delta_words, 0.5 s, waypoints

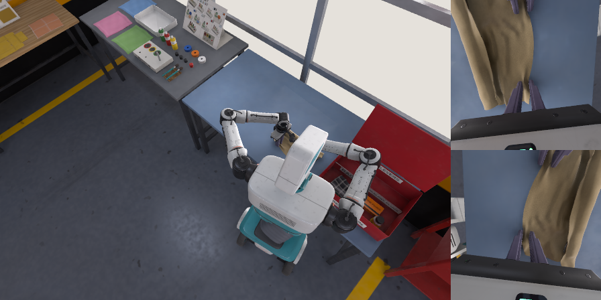R 327 1476 711, -1 100 0, 71 0 70, 18. L 217 1476 853, 0 100 0, -72 0 -69, 18. Base. Camera 1489, -7 87 48, 100 8 0

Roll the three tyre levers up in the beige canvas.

R right 5 down 4 away 2 tipaway 0 close 16 L right 3 down 3 away 2 tipaway 0 close 13 B500500500
